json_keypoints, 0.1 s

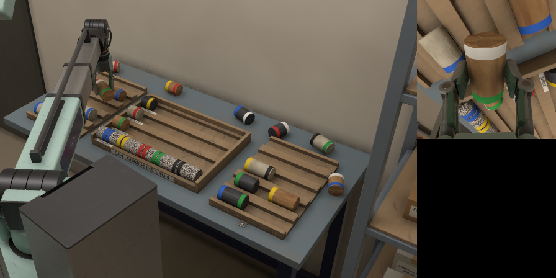R 517 -577 86, 0 0 -100, -33 -94 0, 47. Base. Camera -827 426 1082, 52 -61 -60, -76 -65 1
{"arm": {"points": [516.4, -576.9, 205.5, 527.5, -545.2, 85.6, 505.6, -608.0, 85.4]}, "base": [0.0, 0.0, 0.000]}

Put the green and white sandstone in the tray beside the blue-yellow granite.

{"arm": {"points": [479.1, -570.6, 211.2, 499.4, -553.2, 91.1, 457.4, -588.3, 91.4]}, "base": [-0.1, 0.0, 0.000]}
